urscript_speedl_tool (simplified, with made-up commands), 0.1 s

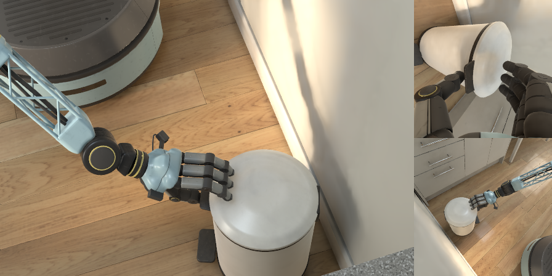R -75 1356 668, 82 57 -7, 57 -82 -5, 80, tips 0 -52 176, 30 51 178, 0 51 178, -30 51 178. Camera 1734, -5 86 51, 100 6 0

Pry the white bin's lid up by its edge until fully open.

speedl(in_tool([0.000, 0.057, -0.038, 0.00, 0.00, 0.00]), a=5)
rq_move(122)
set_thumb([0.000, 0.000, 0.000])
set_index([0.000, 0.000, 0.000])
set_middle([0.000, 0.000, 0.000])
set_ring([0.000, 0.000, 0.000])
